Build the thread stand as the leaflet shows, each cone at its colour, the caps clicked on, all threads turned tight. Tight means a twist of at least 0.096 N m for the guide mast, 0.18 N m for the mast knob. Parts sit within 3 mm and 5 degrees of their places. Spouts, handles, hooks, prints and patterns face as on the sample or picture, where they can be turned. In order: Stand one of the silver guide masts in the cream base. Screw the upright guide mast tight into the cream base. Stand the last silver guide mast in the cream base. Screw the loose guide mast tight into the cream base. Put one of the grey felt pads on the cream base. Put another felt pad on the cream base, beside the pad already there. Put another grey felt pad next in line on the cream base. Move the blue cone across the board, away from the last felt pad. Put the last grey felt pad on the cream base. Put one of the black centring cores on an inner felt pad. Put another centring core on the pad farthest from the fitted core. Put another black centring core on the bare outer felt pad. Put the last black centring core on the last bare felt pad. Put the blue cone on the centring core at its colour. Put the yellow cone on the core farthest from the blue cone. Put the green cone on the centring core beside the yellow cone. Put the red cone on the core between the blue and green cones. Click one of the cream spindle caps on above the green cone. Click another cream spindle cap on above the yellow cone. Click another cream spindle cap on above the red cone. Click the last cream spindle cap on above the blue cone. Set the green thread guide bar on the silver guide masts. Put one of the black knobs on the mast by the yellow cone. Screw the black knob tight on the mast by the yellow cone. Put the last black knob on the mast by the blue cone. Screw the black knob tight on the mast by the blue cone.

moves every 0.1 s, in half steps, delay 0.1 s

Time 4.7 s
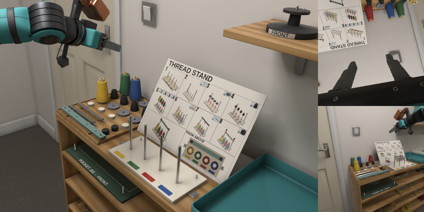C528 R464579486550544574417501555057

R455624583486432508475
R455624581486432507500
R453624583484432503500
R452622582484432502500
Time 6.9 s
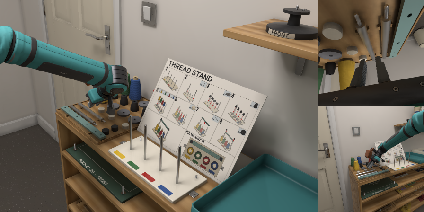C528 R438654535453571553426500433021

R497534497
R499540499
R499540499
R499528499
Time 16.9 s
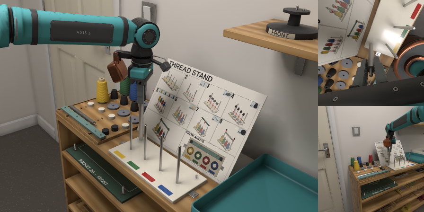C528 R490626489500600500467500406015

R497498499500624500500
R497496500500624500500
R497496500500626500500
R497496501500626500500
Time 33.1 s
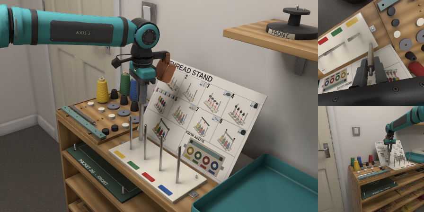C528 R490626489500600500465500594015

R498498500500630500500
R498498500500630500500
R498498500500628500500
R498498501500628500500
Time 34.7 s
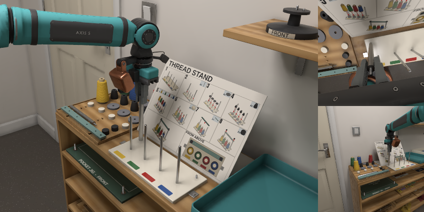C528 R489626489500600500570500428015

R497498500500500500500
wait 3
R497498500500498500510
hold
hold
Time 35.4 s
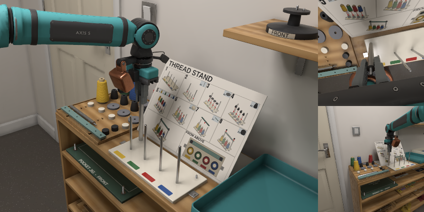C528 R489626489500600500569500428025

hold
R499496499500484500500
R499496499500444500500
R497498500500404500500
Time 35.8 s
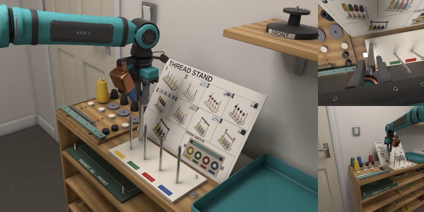C528 R489626490500600500573500432025

R497498500500378500500
R497498499502372499500
R497496499502370499500
R498496498500372500500
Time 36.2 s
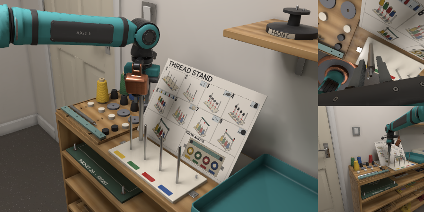C528 R490626490500600500600500496025

R496496500500372500500
R498498501500372500500
R497498501501370498500
R498498499501370498500
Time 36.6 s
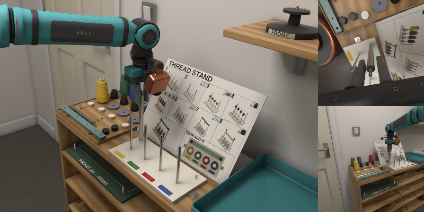C528 R490626490499600500574500567025

R496496498501370499500
R496496498500372500500
R497496499500372500500
R498498500500370500500
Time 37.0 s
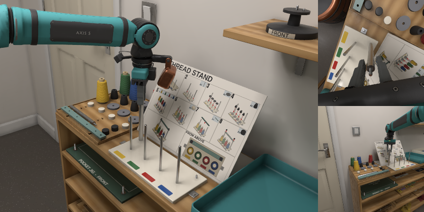C528 R489626489500600500505500600025

R498498500500370500500
R496498499500370500500
R496498498501372498500
R498496499503372500500
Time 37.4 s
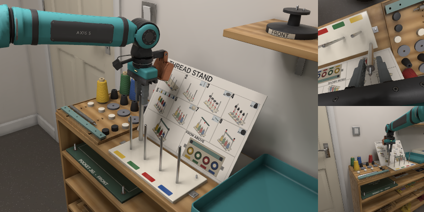C528 R489626490500600499432500574025

R499496499501372501500
R497498499500370500500
R497498499500370500500
R496498501500370500500
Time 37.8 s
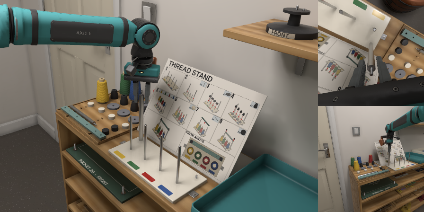C528 R490626490500600500400500505025

R498496500500372500500
R498498500500372500500
R498496499500372500500
R498498499500386500500
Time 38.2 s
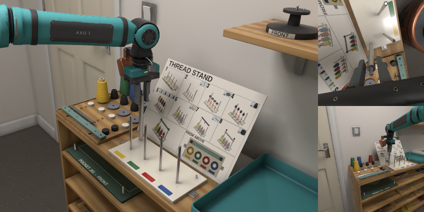C528 R489626490500600500426500433025

R497498500500426500500
hold
hold
R497496499500500500482
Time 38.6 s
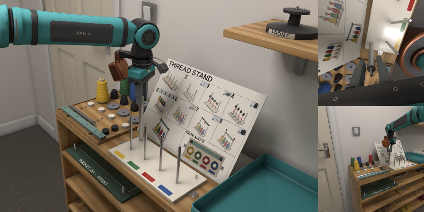C528 R489626490500600500460500408025

hold
hold
hold
R498498501500516500500
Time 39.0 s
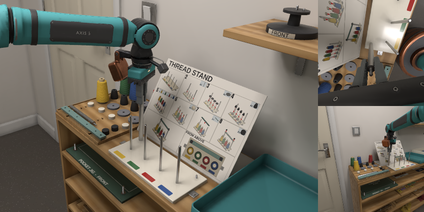C528 R489626489500600500460500408015

R498498501500556500500
R498498501500596500500
R497498499500622500500
R497498500500628500500
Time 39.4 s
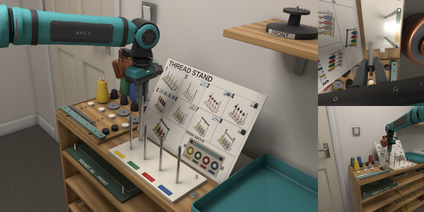C528 R489626489500600500430500429015

R497498500500630500500
R497498501500630500500
R498498499500630500500
R498498500500630500500
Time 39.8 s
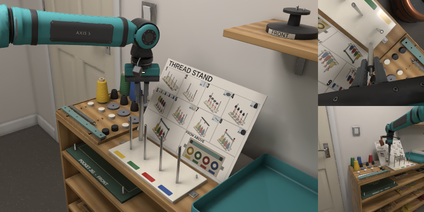C528 R489626489500600500400500499015

R498498500500628500500
R498498501500628500500
R497498499500628500500
R497498500500630500500
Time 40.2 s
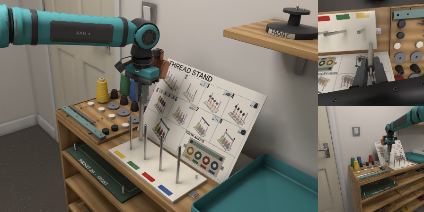C528 R489626489500600500429500570015

R497498500500630500500
R497498501500630500500
R498498499500628500500
R498498500500628500500
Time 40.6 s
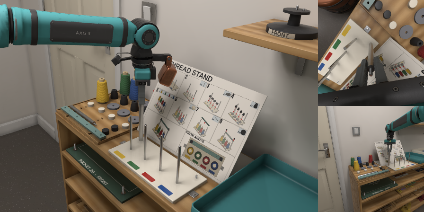C528 R489626489500600500499500600015

R498498500500630500500
R498498501500630500500
R498498501500630500500
R497498500500628500500
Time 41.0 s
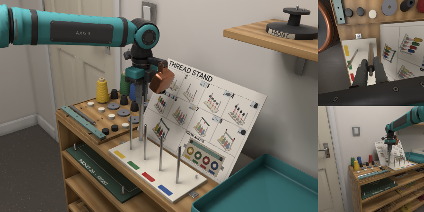C528 R489626489500600500570500571015

R497498500500628500500
R497498501500628500500
R498498499500630500500
R498498500500630500500
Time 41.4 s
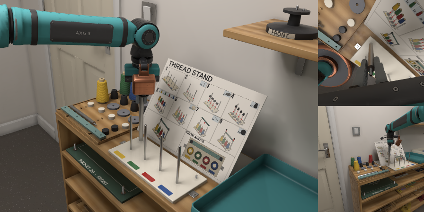C528 R489626489500600500600500501015

R498498500500630500500
R498498501500612500500
R498498501500572500500
hold
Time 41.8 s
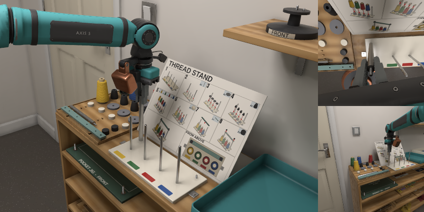C528 R489626489500600500575500434015

hold
R497498500500502500500
hold
hold
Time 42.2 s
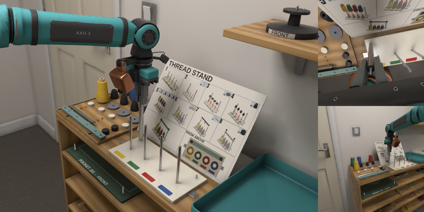C528 R489626489500600500569500428015

hold
R497498500500498500510
hold
hold
hold
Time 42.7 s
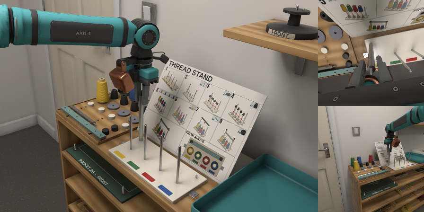C528 R489627490500600500569500428025

R499496499500484500500
R499496499500444500500
R497496500500404500500
R497496500502378499500
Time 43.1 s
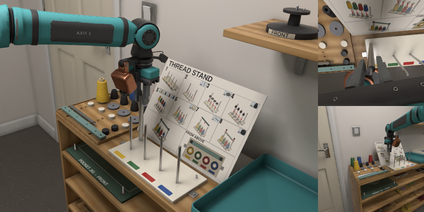C528 R490626490500600500581500442025

R497496499502372499500
R497498499500370500500
R498498498500372500500
R496498500500370500500
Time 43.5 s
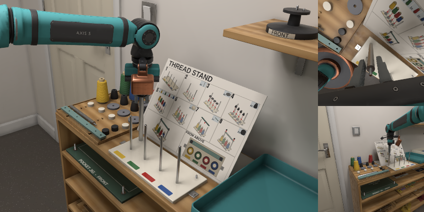C528 R490626489500600500599500515025

R496496499500372500500
R496496500501370498500
R497498500501372498500
R497498500501370499500
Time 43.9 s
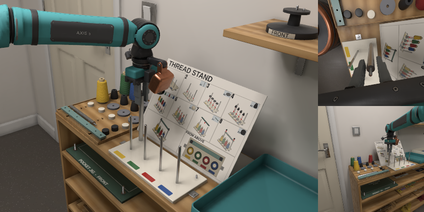C528 R489626490500600500559500581025

R499498498500372500500
R497498499500370500500
R498498498500372500500
R496496500500370500500
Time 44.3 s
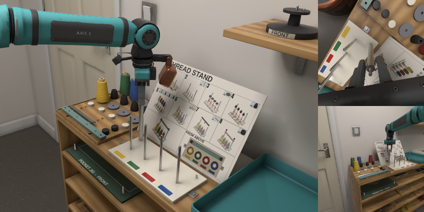C528 R490627490500600500485500599025

R498496500500372500500
R498496499502370501500
R498498499502372501500
R499498499501370499500
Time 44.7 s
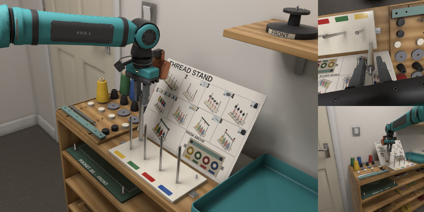C528 R490626490500600500419500559025

R497498499502372499500
R496496499500370500500
R496496499500372500500
R498498500500370500500
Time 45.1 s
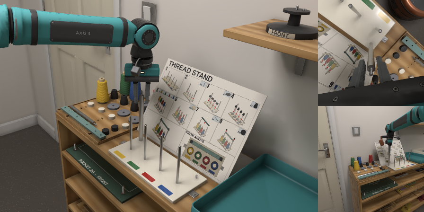C528 R489626489500600500401500485025

R498498500500372500500
R498498499500370500500
R497496500500388500500
R497496500500426500500
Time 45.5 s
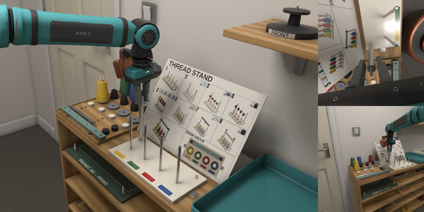C528 R489626489500600500440500420025

hold
hold
R497498499500500500483
hold
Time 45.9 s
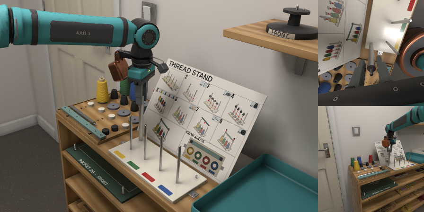C528 R489626490500600500460500408025

hold
hold
R497498499500516500500
R498498501500556500500
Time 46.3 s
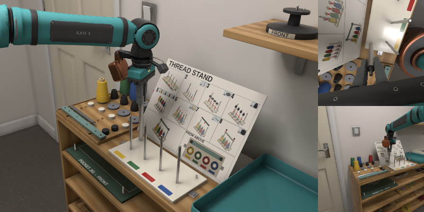C528 R489626489500600500460500408015

R497498499500596500500
R497498499500622500500
R497498500500628500500
R497498500500630500500
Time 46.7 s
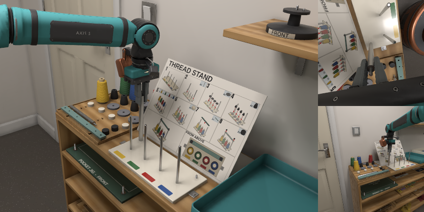C528 R489626489500600500417500444015

R497498501500628500500
R498498499500630500500
R498498500500630500500
R498498500500630500500
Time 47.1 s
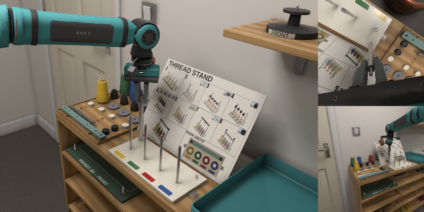C528 R489626489500600500402500519015

R498498501500628500500
R497498499500628500500
R497498500500628500500
R497498500500630500500
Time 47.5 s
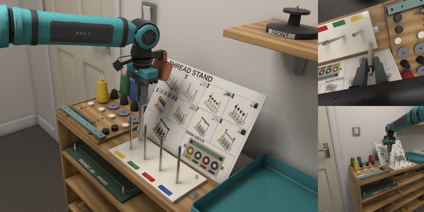C528 R489626489500600500444500583015

R497498501500630500500
R498498499500630500500
R498498500500628500500
R498498500500628500500
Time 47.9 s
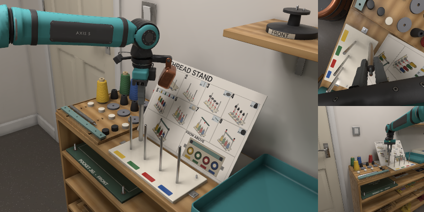C528 R490626489500600500519500598015

R498498501500628500500
R498498501500630500500
R497498500500630500500
R497498500500630500500
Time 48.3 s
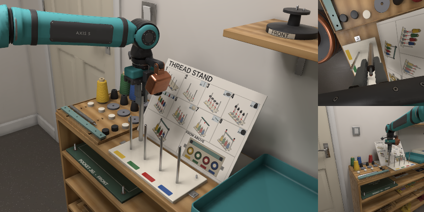C528 R489626489500600500583500556015

R497498501500630500500
R497498501500630500500
R498498500500630500500
R498498498500630500500
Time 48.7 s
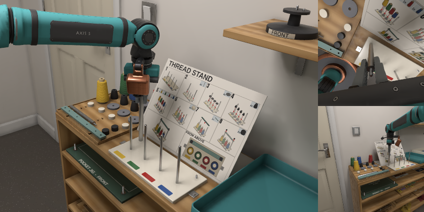C528 R489627490500600500598500482016

R498498499500614500500
R497498499500574500500
hold
hold
